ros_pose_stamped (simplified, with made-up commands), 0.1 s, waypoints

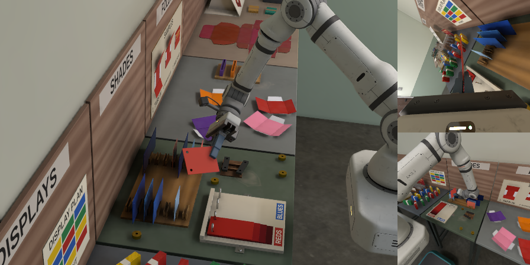R 552 -46 157, 17 89 -42, 52 -44 -74, 2. Base. Camera 413 1366 1067, 11 -85 -51, -99 -16 5
pose: {position: {x: 0.5522, y: -0.0458, z: 0.1574}, orientation: {x: -0.821, y: -0.185, z: -0.214, w: 0.496}}
gripper: {position: 0.0018}
base: {forward: 0.0000, left: 0.0000, turn_left: 0.000}

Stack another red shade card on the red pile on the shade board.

pose: {position: {x: 0.5137, y: 0.0022, z: 0.1416}, orientation: {x: -0.817, y: -0.075, z: -0.201, w: 0.535}}
gripper: {position: 0.0000}
base: {forward: -0.0003, left: 0.0000, turn_left: 0.000}
